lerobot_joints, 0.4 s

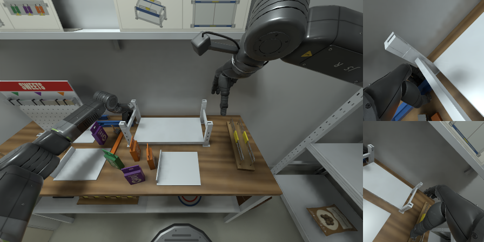R joints 122 40 -82 113 -97 94 -107, 455 -118 310, 0 0 -100, 100 0 0, 96, tips 15 -12 123, 21 106 124, 4 106 125, -13 107 122, -28 104 102. L joints 73 39 -60 65 59 -67 13, 653 314 23, -13 7 -99, -98 14 14, 37, tips 15 -21 125, 21 -73 126, 4 -73 125, -13 -73 121, -28 -75 109. Torso joints 231. Base. Head 0 37. Camera 130 1 523, 73 0 -68, 0 -100 0
{"right_j1.pos": 122.2, "right_j2.pos": 39.5, "right_j3.pos": -82.3, "right_j4.pos": 113.5, "right_j5.pos": -97.1, "right_j6.pos": 94.1, "right_j7.pos": -106.8, "right_grip.pos": 100, "right_thumb_x.pos": 14.9, "right_thumb_y.pos": -12.0, "right_thumb_z.pos": 123.1, "right_index_x.pos": 21.1, "right_index_y.pos": 105.6, "right_index_z.pos": 124.2, "right_middle_x.pos": 3.9, "right_middle_y.pos": 106.3, "right_middle_z.pos": 125.3, "right_ring_x.pos": -12.5, "right_ring_y.pos": 106.7, "right_ring_z.pos": 121.6, "right_little_x.pos": -28.2, "right_little_y.pos": 104.4, "right_little_z.pos": 102.2, "left_j1.pos": 72.7, "left_j2.pos": 39.3, "left_j3.pos": -60.4, "left_j4.pos": 65.4, "left_j5.pos": 58.6, "left_j6.pos": -67.3, "left_j7.pos": 12.6, "left_grip.pos": 39, "left_thumb_x.pos": 14.9, "left_thumb_y.pos": -21.0, "left_thumb_z.pos": 124.6, "left_index_x.pos": 20.7, "left_index_y.pos": -73.3, "left_index_z.pos": 125.7, "left_middle_x.pos": 4.0, "left_middle_y.pos": -73.0, "left_middle_z.pos": 125.4, "left_ring_x.pos": -12.6, "left_ring_y.pos": -73.0, "left_ring_z.pos": 121.4, "left_little_x.pos": -28.0, "left_little_y.pos": -75.1, "left_little_z.pos": 109.1, "t1.pos": 230.7, "forward.pos": 0.0, "left.pos": 0.0, "turn_left.pos": 0.0, "pan.pos": 0.0, "tilt.pos": 37.2}

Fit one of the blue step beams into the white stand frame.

{"right_j1.pos": 122.2, "right_j2.pos": 39.5, "right_j3.pos": -82.3, "right_j4.pos": 113.5, "right_j5.pos": -97.0, "right_j6.pos": 94.1, "right_j7.pos": -106.8, "right_grip.pos": 100, "right_thumb_x.pos": 14.9, "right_thumb_y.pos": -12.0, "right_thumb_z.pos": 123.1, "right_index_x.pos": 21.1, "right_index_y.pos": 105.6, "right_index_z.pos": 124.3, "right_middle_x.pos": 3.9, "right_middle_y.pos": 106.3, "right_middle_z.pos": 125.3, "right_ring_x.pos": -12.6, "right_ring_y.pos": 106.7, "right_ring_z.pos": 121.6, "right_little_x.pos": -28.2, "right_little_y.pos": 104.3, "right_little_z.pos": 102.2, "left_j1.pos": 76.9, "left_j2.pos": 42.7, "left_j3.pos": -61.0, "left_j4.pos": 68.5, "left_j5.pos": 56.2, "left_j6.pos": -71.3, "left_j7.pos": 10.7, "left_grip.pos": 38, "left_thumb_x.pos": 14.8, "left_thumb_y.pos": -20.1, "left_thumb_z.pos": 124.6, "left_index_x.pos": 20.7, "left_index_y.pos": -72.8, "left_index_z.pos": 125.7, "left_middle_x.pos": 4.0, "left_middle_y.pos": -72.4, "left_middle_z.pos": 125.3, "left_ring_x.pos": -12.6, "left_ring_y.pos": -73.1, "left_ring_z.pos": 121.4, "left_little_x.pos": -28.0, "left_little_y.pos": -75.3, "left_little_z.pos": 109.0, "t1.pos": 230.7, "forward.pos": 0.0, "left.pos": -0.1, "turn_left.pos": 0.0, "pan.pos": 0.0, "tilt.pos": 37.2}
